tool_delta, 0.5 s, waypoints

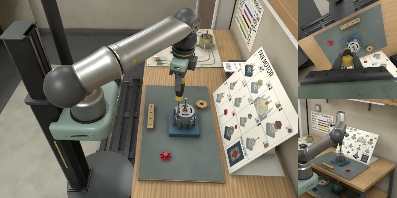R 95 543 636, -1 100 1, 36 0 93, 31. Base. Camera 802, -1 69 72, 100 2 0

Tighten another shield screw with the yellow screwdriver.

R498503502499499627491 B500500500
